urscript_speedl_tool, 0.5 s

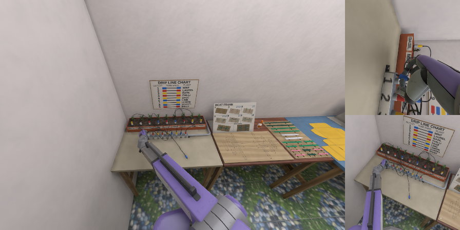R -232 837 693, 40 68 61, -78 -9 62, 0, tips 17 37 103, 20 59 103, 7 32 70, -8 29 63, -17 31 56. Base. Camera 893, 0 64 76, 100 0 0

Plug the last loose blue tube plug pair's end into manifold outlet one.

speedl(in_tool([-0.041, 0.000, 0.005, 0.51, -0.48, 0.14]), a=5)
rq_move(254)
set_thumb([0.002, 0.010, -0.010])
set_index([0.004, -0.009, -0.011])
set_middle([0.000, 0.000, 0.000])
set_ring([0.000, 0.000, 0.000])
set_little([0.000, 0.000, 0.000])
set_base([0.000, 0.000, 0.000])
